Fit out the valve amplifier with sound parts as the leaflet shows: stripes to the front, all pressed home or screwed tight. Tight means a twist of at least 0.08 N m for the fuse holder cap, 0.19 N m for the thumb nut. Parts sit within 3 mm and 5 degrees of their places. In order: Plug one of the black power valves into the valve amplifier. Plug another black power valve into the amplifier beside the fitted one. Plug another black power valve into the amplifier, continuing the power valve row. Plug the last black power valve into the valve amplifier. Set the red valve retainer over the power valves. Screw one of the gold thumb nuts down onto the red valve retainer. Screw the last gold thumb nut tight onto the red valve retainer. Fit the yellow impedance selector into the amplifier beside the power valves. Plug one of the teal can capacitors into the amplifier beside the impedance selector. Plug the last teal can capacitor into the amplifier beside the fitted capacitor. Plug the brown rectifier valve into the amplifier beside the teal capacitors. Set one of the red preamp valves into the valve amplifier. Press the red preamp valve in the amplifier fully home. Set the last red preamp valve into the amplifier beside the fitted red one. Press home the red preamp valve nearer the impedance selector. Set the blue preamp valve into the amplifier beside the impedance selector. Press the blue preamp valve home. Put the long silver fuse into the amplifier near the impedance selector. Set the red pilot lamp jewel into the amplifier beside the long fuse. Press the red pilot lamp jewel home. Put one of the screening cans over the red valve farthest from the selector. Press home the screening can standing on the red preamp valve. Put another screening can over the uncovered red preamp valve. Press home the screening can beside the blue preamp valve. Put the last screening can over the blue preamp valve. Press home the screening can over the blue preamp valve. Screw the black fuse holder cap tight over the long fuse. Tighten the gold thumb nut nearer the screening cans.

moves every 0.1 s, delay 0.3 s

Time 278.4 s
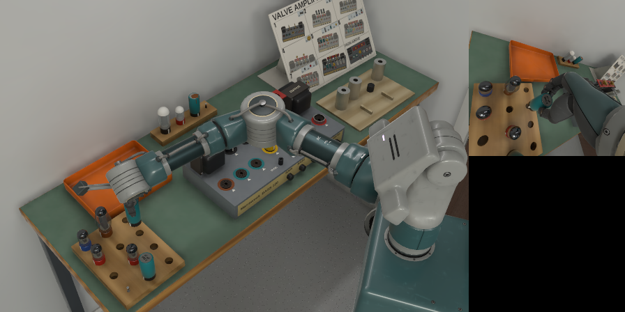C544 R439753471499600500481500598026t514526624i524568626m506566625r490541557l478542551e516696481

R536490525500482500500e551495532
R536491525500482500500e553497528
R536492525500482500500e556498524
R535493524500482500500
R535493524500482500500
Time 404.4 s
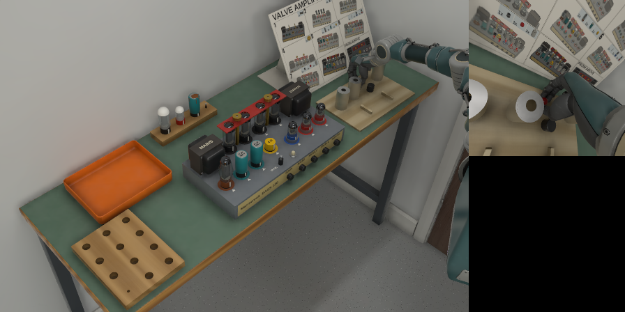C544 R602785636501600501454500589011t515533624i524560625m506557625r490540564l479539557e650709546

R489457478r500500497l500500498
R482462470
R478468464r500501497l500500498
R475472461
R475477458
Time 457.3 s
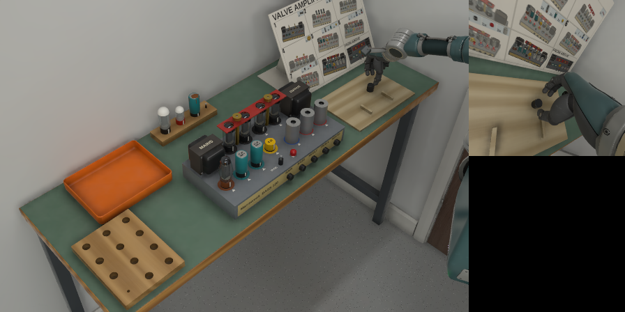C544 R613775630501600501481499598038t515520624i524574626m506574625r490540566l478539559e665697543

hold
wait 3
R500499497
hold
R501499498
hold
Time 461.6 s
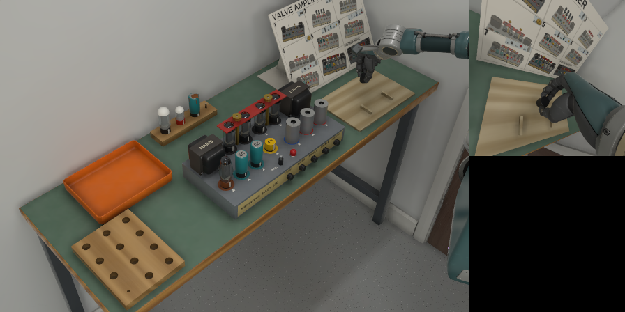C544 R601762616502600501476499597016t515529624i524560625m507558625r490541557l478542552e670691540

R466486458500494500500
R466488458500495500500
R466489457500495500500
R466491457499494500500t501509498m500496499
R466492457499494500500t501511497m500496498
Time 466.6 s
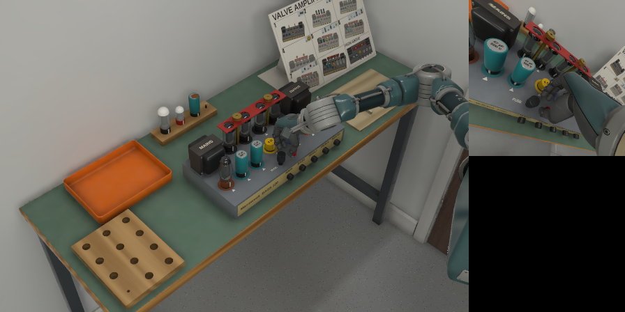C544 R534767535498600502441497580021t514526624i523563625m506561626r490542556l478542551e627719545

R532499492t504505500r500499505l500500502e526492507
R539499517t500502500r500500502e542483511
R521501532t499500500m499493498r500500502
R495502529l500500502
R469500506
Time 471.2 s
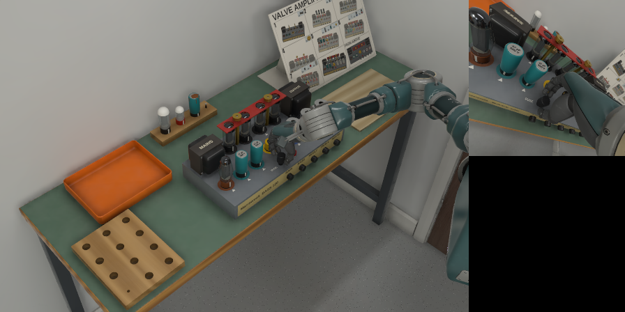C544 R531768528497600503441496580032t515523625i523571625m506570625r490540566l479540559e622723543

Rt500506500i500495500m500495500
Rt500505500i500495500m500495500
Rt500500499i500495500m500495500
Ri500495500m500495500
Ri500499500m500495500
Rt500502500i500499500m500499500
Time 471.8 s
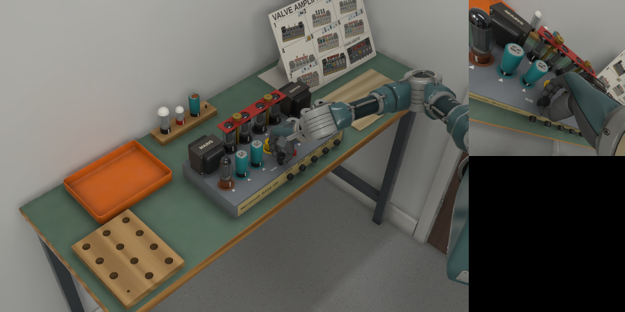C544 R531768528497600503441496580021t515529625i523565625m506564625r490540566l479540559e622723543

Rt501511498i499496499m500497498r500500499l500500499
Rt502519495i499491497m500493496r500500497l500500497
Rt502517495i499492497
Ri499491497m500492497r500500497
Rt502516495m499492497r500500497l501501498
Rt502517495i498491497l501501498
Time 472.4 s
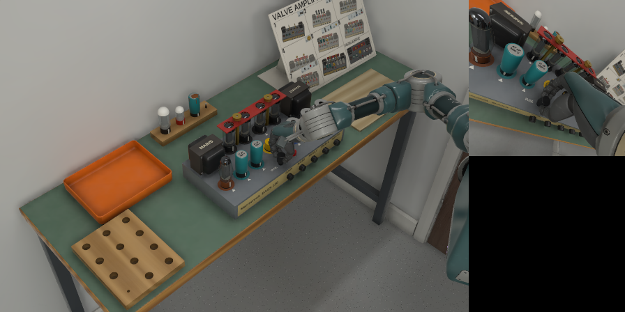C544 R531768528497600503441496580017t515529624i524562626m506561625r490540565l479540559e622723543

Rr500500497l501501498
R501499499500504500500t502518494i498490497m500492496r500500497l500500498e497498500
R501499499500511500500l500500498e491501498
R501499499500516500500t503519494m500491496r500501497l500500498
R501499499500518500500t504521493i498489496m499490495l500501498
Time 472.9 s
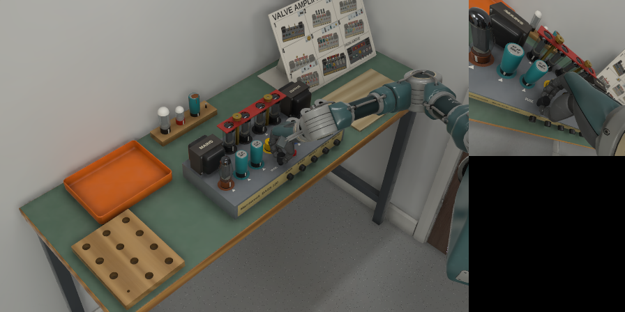C544 R531768528497600503441496581015t515530624i523561625m506560625r490540560l479541554e622723543

R501499499501518500500t505522493i498489496m499489495
R501499499501518500500t507522493m499488495r499501499
R501499499500496500500
Rt510522492m499487494r500501499
hold
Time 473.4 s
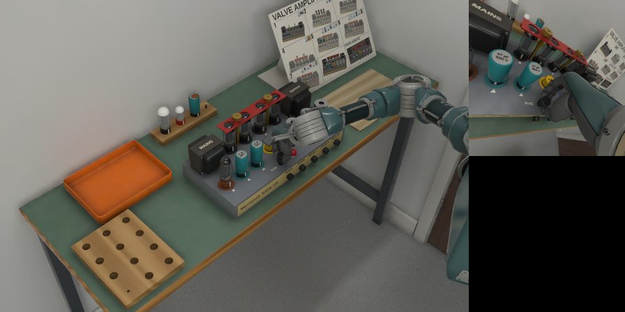C544 R531768528498600503467496594015t510531624i524560625m506561625r490541557l478541551e615725540

R501499499500500500500
hold
Rt506515496i499493498m500492497
Rt501503499i500498499m500498499
R501498499t500499500i500501500m500501500
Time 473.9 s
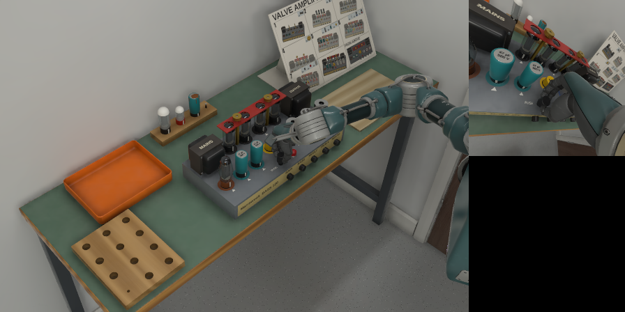C544 R531768528498600503461496592014t512531624i524560625m506560625r490542556l478542551e616725541

Rt500499500i499502500m500501500
Rt500498500i499502500m500502500
R500499498t500498500i500502500m500502500
R500497498t501494500i500507500m500508500r500499502l500499501
R500492498t502491500i500511500m500511500r500497503l500499504
R500485499t503493500r500499506l500499503
R500477501500499500500r500499504l501499506
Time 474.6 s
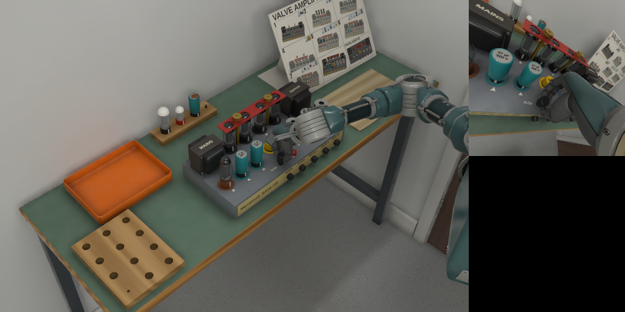C544 R531768528498600503461496592020t512528624i524563625m506563626r490542556l478542551e616725541

R500470506500497500500r500500503
R497463515500494500500r500500502
R495462525500491499500r500500502l500500502e509478508
R494465534500488499500r500500502
R493470539500485499500r500500502l500499501
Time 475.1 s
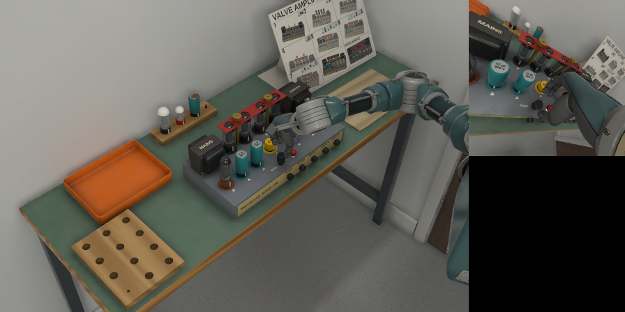C544 R531758529497600503459496591039t515520624i524574625m506574626r490540562l479540557e616722542

R492475542500484499500r500500502
R492480544500484499500
R491486544500483500500
R492493542500484500500
R494502535500487500500
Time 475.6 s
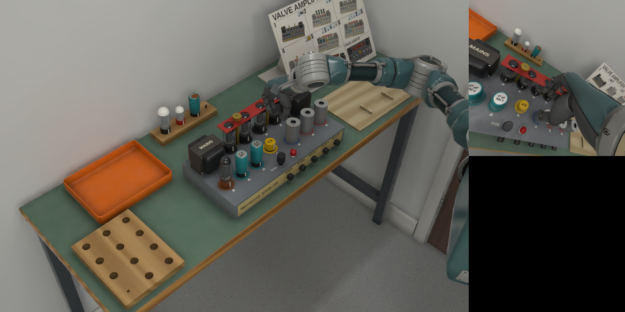C544 R527741548499600502439498579040t515519624i524574625m506574626r490540565l479539559e621712545

R496509524500491500500
R498515512501495500500
R500515503501498500500
R501509499
hold
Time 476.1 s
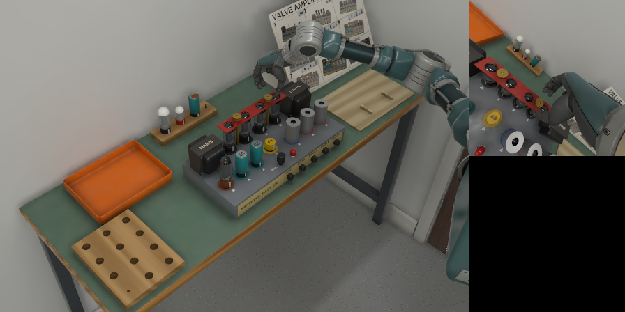C544 R523739568500600501422500562040t515519624i524574625m506574626r490540566l479539560e622711546

hold
hold
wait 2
R500504498m500499499
R500508497t501506500i500497500m500496499
R500511498t500502500i500498500m500498500
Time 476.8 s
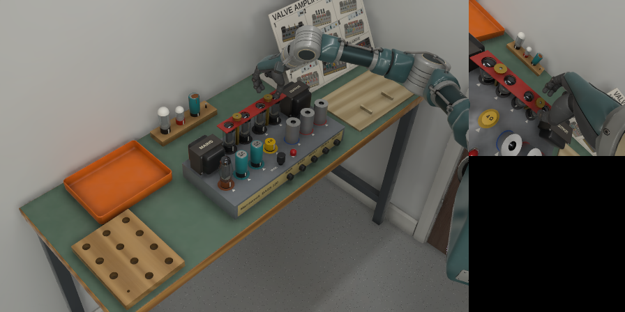C544 R522744570500600502420499560040t515519624i524574625m506574626r490540566l479539560e623712546

R501510498t500504500i500497500m500498500
Rt501512498i499493499m500494499r500501498l500501498
R501501499t500503500i500498500m500498500r499500500l500501500
Rt500497500i500501500m500501500r500500501
Rt499493501l500500501
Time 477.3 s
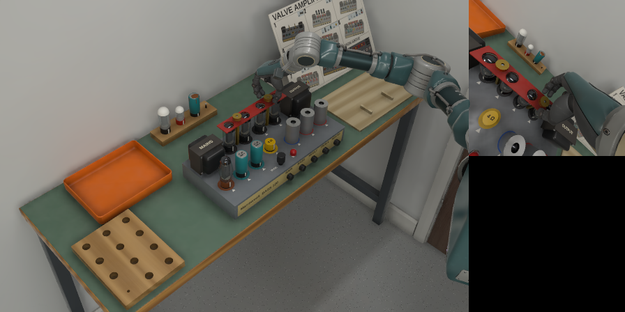C544 R522748570500600502420499560033t515523624i524571625m506571625r490540566l479539559e623714545

Rt500495501
Rt500498500
hold
Rt500501500
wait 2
R501498498t500505500i500495500m500495500
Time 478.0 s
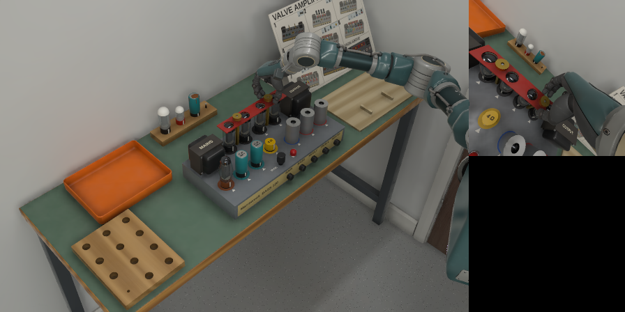C544 R522749570500600502420499560034t515522624i524571625m506571625r490540566l478539559e623714545

R501498497t500510500i500489500m500490500
Rt500506499i500497500m500498500r500500499
Rt502524493i499489497m499490496r500500498l501500498
Rt505539481i497481492m499482491r500500497
Rt507549470i496474488m499476487r500500497l501500497
Rt507547471m499477488r500500497
Rt507547470i495475488m500477488r500500497l500500498
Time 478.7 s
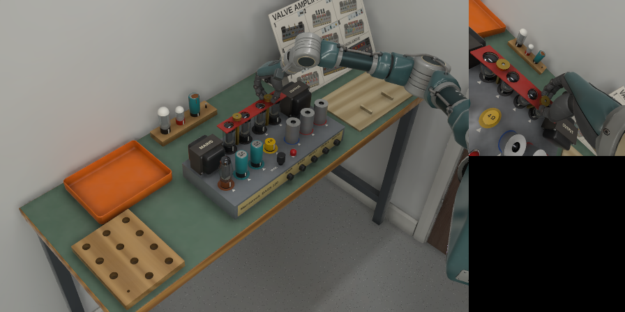C544 R522748569501600502420500560018t515531624i524564625m506564624r490540565l479539558e624714545

Ri492476489r500500497l500500498
Rt507544473i493477490m501479490r500500497l500500498
Rt506542476i495478491m501481491r500500497l500501498
Rt505538479i493481492m503484492l500501498
Rt504533483i493483493m505491495r499501498l500501498
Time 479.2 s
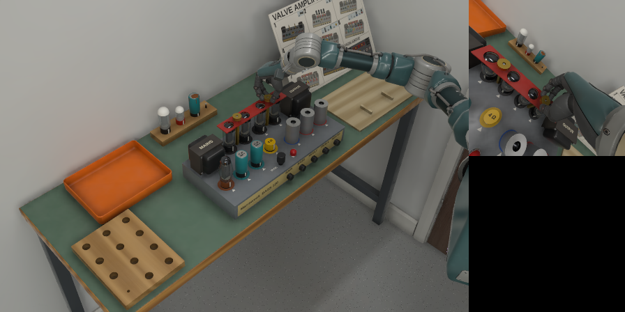C544 R523748569501600501420500560013t515533623i527561624m503562623r491540560l479540555e624714545

Rt503529487i494484494m504493497l500501498
R498498498500501501500t500525490i495485495m502495498
R498498497500506501500t499524491m502496499r500501499
R498499496500512500500m502496498e494499499
R498499496500515500500t499523491i496483494r500502499e492498499
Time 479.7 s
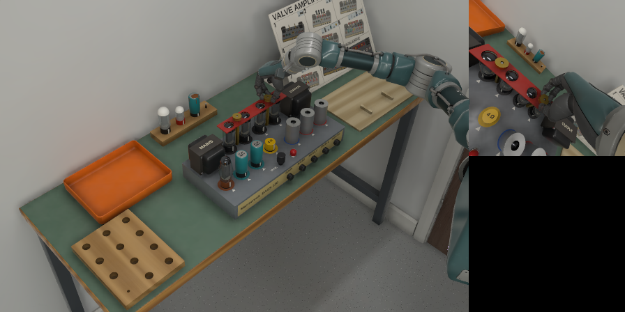C544 R523748570500600501420500560014t518533623i525565625m504558623r490541557l478541552e624714545

R498499496500516500500
R498499496500516500500t501526489i495481493m501493497
R498499496500514500500t503531486i495479492m500490496
R498498497500509500500t505534484i496478491m500488495
Rt507535483i497477491m500487494
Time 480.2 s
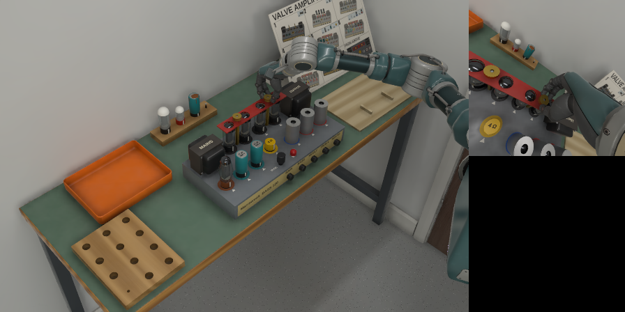C544 R523748570500600501437499578015t514533624i525565625m506560624r490542556l478541551e621713545

hold
Rt508534483i497478491m500488494
R499499496500501501500t508532485i497479492m500489495
R498499496500507501500
R498498496500513500500t508530486i495480492m500491496
R498498496500516500500t508529487
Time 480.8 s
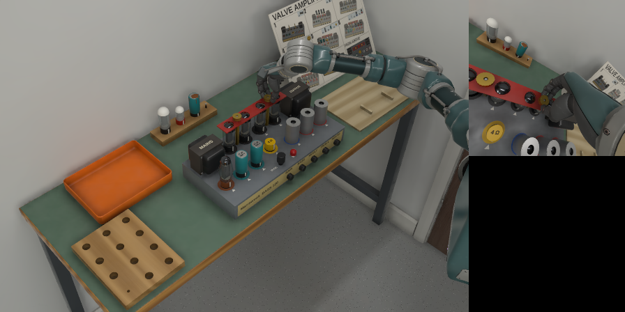C544 R523748569501600501446500584014t512533623i524564625m506560624r490543556l478541551e618714544

R498499496500516500500t509527488i496481493m500491496
R499498496500510500500t511528488m500489496
Rt513529487m500488495
hold
hold
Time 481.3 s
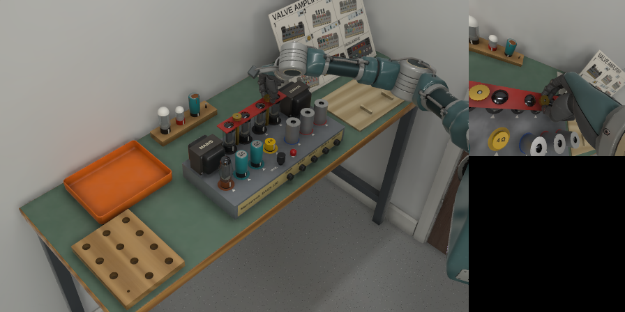C544 R523748569500600501466499594014t509534623i523564625m506562624r490543556l478541551e613715543

R499499496500504500500t514528488m499488495
R499499496500510500500
R498499496500515500500t515527488
R499499496500516500500t516527488m499489495
R499499496500513500500t518527488
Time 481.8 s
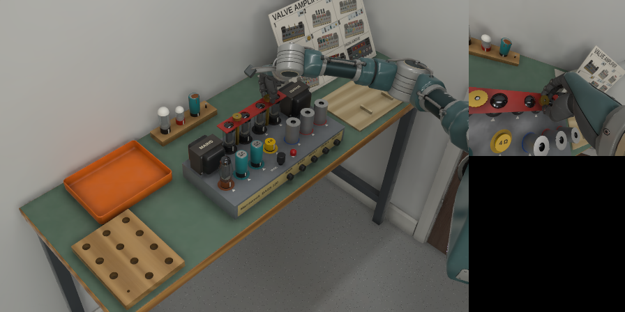C544 R523748569500600501471499596014t509534623i524564625m507562624r490543556l478541551e612715543

Rm499488495
Rt520527488
R499498497499501500500
hold
Rt521527488i496481492
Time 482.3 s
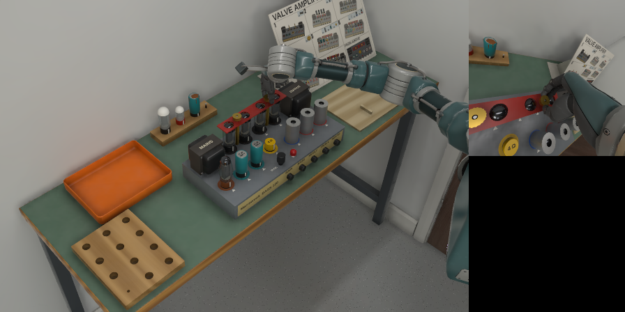C544 R522748569500600501492499600014t507534623i524563625m507563624r490543556l478541551e607716541

R499498496500501500500t512514496i498490497m499494498
Rt499500500i500499500m500499500
R499498497t500499500i500501500m500501500
Rt501498500i500502500m500501500
R500498497t502498500i499502500m500501500
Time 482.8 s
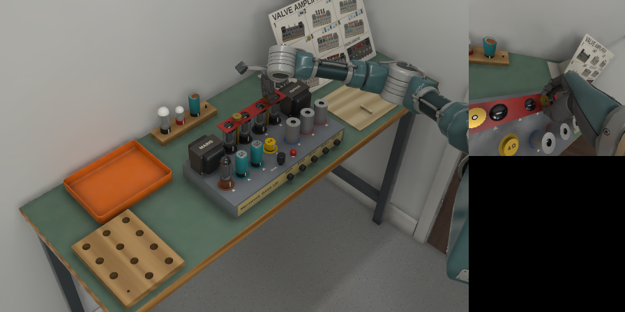C544 R522748569500600501492499600015t508534623i525564625m506563624r490543556l478541551e607716541

Rt501498500i500502500m500502500
R500496498t503492501i499507500m501507500r500499502l500499502
R501490498t505492501i499507499m500508499r500498506l500498505
R501482499t506494501i499504500m500506500
R501474499i500499500m500501500r500499503e495488501
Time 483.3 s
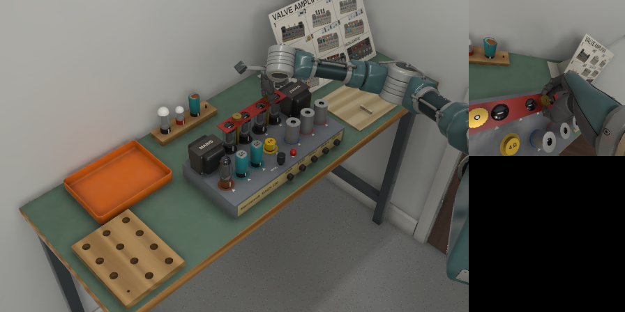C544 R522748568500600501493499600021t507531623i525567626m506567625r490543556l478541551e606716540

R500465499t503499501m500497501r500500502l501500502e494483501
R501457499r500500502
R501459498t501500500l501500502
R501468498r500500502l500500502
R501480499r500500502
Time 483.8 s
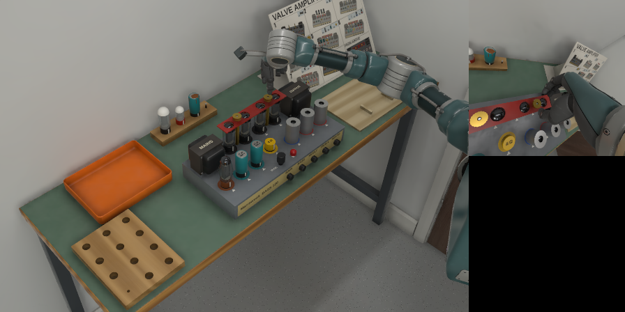C544 R522735568500600500493500600034t514523624i524571625m506572625r490541562l478539557e604711541

Rr500500502
R500498499
hold
hold
hold
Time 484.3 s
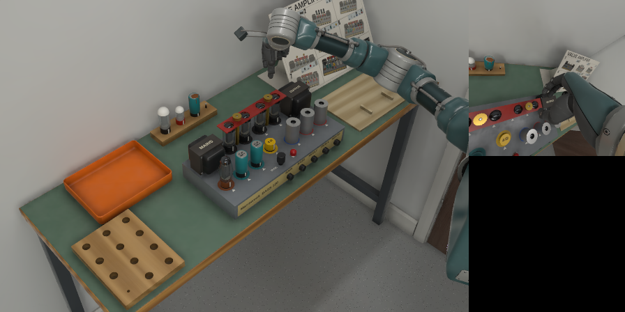C544 R522723568500600500493500600033t515523624i524571625m506571626r490541565l478539559e602705540

hold
hold
hold
hold
hold
